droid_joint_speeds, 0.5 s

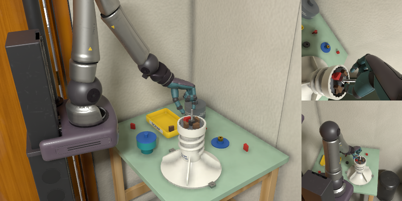R joints -24 11 -15 140 49 -19 -66, 432 -4 915, 15 -41 -90, 97 26 4, 21, tips 15 22 124, 15 72 125, 6 45 70, -10 41 62, -21 39 56. Torso joints 646. Base. Camera -4 -1044 1577, 24 84 -48, 96 -29 -4

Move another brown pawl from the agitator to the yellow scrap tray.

[0.48, 0.04, -0.28, -0.32, 0.46, 1.18, -0.64, 0.78, 0.000, 0.000, 0.000, 0.000, 0.000, 0.000, 0.001, 0.000, 0.003, 0.000, 0.000, 0.007, -0.001, -0.001, 0.002, 0.000, 0.000, 0.000, 0.000]
